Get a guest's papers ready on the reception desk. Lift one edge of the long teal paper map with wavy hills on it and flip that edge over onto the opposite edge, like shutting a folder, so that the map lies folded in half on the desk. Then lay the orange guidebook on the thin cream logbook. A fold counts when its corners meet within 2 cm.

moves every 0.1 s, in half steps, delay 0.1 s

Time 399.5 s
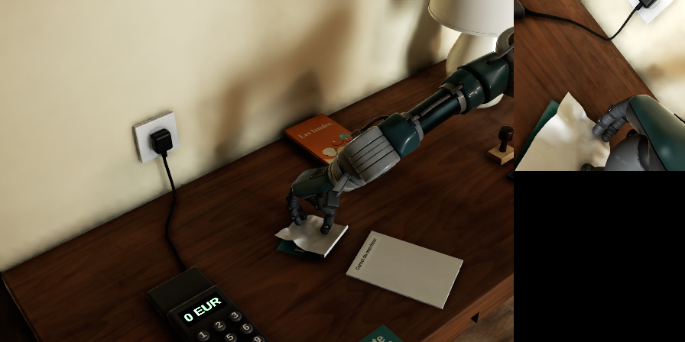C538 R513711474502600504416500555036t516521625i521573626m504572625r491531590l481534583e605644497

R502500498t500500499
hold
Rt501500499
Rt501500500
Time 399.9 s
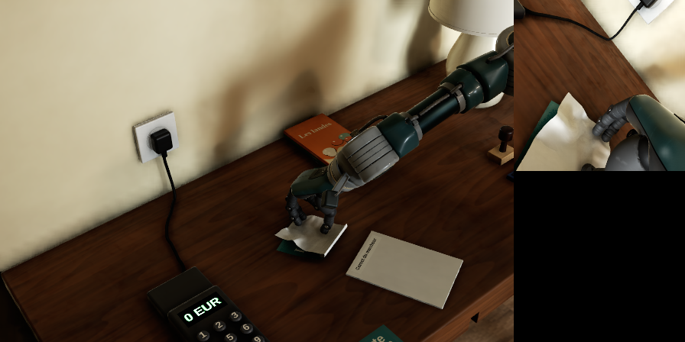C538 R512711474503600504416500555037t515521624i521572625m504572625r491531590l481534583e605643497

R504498498
hold
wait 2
R504502498497500508500
R506504498495500514500
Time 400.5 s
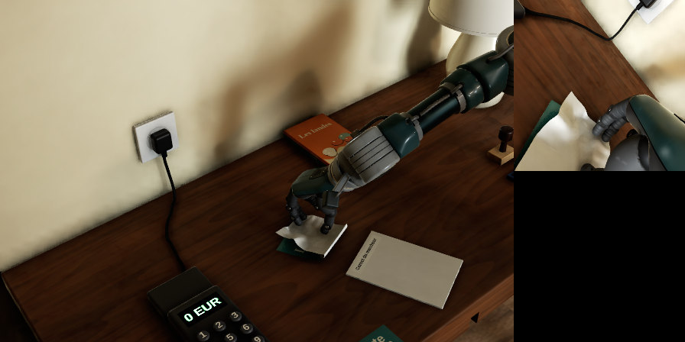C538 R513711474502600504416500555037t516521624i521573625m504572625r491531590l481534583e605643497

R506506500
R504508498498500504500
hold
hold
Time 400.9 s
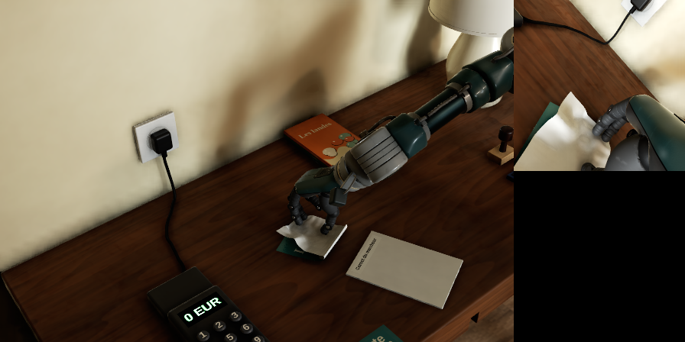C538 R513711474496600501417496555036t516522624i521573626m504572625r491531590l481534583e607644499

hold
Rt501501501i500496500m500496500
Rt501504501i500495500m500495500
Rt501506501i500495500
R502510500t502509501
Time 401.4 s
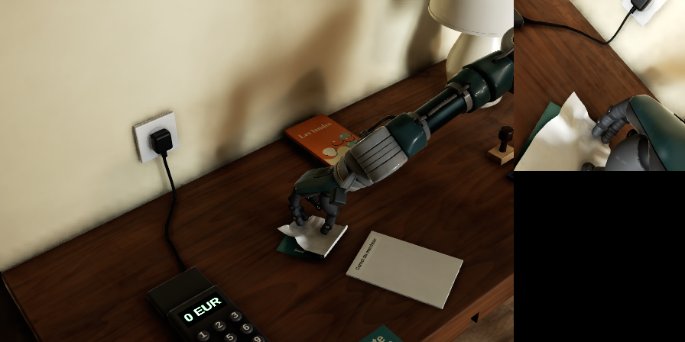C538 R513711474496600501417496555031t516523625i521570626m504569625r491531590l481534583e607644499

Rt502511500
Rt502513498
Rt502514496
Rt502511495
